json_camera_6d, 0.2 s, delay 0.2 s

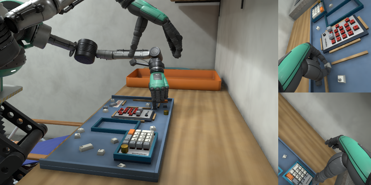R 38 -104 633, 0 96 27, 100 -2 4, 96, tips 15 -12 123, 21 106 124, 4 106 125, -13 107 122, -28 104 102. L 64 54 997, 1 96 27, -2 -27 96, 2, tips 15 -34 124, 16 -60 125, 7 -44 73, -10 -40 65, -21 -39 58. Base. Camera 347, -1 -96 -27
{"right": {"position": [0.038, -0.104, 0.633], "rotation": [-0.046, -0.265, 0.963, 0.999, -0.017, 0.043], "gripper": 0.096, "thumb": [0.015, -0.012, 0.123], "index": [0.021, 0.106, 0.124], "middle": [0.004, 0.106, 0.125], "ring": [-0.013, 0.107, 0.122], "little": [-0.028, 0.104, 0.102]}, "left": {"position": [0.064, 0.054, 0.997], "rotation": [-1.000, 0.017, -0.017, -0.021, -0.267, 0.964], "gripper": 0.002, "thumb": [0.015, -0.034, 0.124], "index": [0.016, -0.060, 0.125], "middle": [0.007, -0.044, 0.073], "ring": [-0.010, -0.040, 0.065], "little": [-0.021, -0.039, 0.058]}, "base": [0.000, 0.000, 0.000]}

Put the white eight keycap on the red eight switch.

{"right": {"position": [0.038, -0.105, 0.633], "rotation": [-0.046, -0.265, 0.963, 0.999, -0.017, 0.043], "gripper": 0.096, "thumb": [0.015, -0.012, 0.123], "index": [0.021, 0.106, 0.124], "middle": [0.004, 0.106, 0.125], "ring": [-0.013, 0.107, 0.122], "little": [-0.028, 0.104, 0.102]}, "left": {"position": [0.034, 0.036, 0.963], "rotation": [-0.998, -0.003, 0.061, 0.059, -0.267, 0.962], "gripper": 0.000, "thumb": [0.016, -0.047, 0.119], "index": [0.018, -0.047, 0.120], "middle": [0.007, -0.044, 0.069], "ring": [-0.010, -0.040, 0.060], "little": [-0.020, -0.040, 0.054]}, "base": [0.000, 0.000, 0.000]}
